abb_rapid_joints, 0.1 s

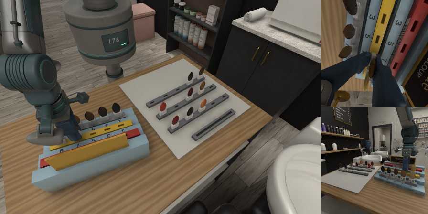R joints 33 61 77 0 42 72, 579 -363 91, 0 0 -100, 97 -26 0, 11. Torso joints 382. Base. Camera 954 -311 551, -52 40 -76, 59 80 2
MoveAbsJ [33.4,60.6,77.2,-0.1,42.0,71.8], vmax, fine, tool0;
g_MoveTo 10.9;
Set_torso [382.3];
Set_base [0.0,0.0,0.0];

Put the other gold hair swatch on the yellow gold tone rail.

MoveAbsJ [33.4,61.2,76.9,-0.1,41.6,71.9], vmax, fine, tool0;
g_MoveTo 8.2;
